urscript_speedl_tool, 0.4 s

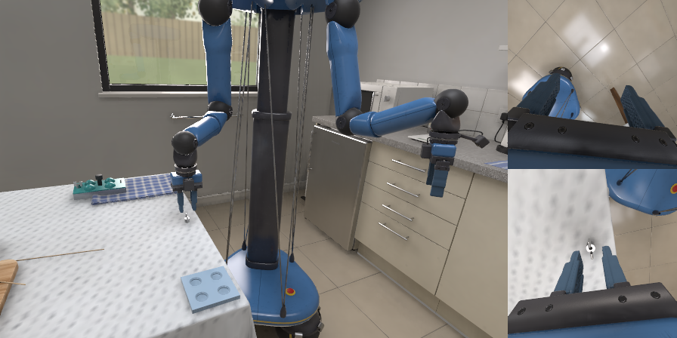R -203 469 888, 0 100 0, 92 -1 40, 32. L 513 300 747, 3 100 -8, -42 -6 -91, 94. Base. Camera 526, 2 34 94, 100 -5 0

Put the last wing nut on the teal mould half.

speedl(in_tool([-0.002, -0.007, 0.057, 0.00, 0.00, 0.00]), a=5) # right
rq_move(170) # right
speedl(in_tool([0.000, 0.000, 0.000, 0.00, 0.00, 0.00]), a=5) # left
rq_move(0) # left
set_base([0.000, 0.000, 0.000])
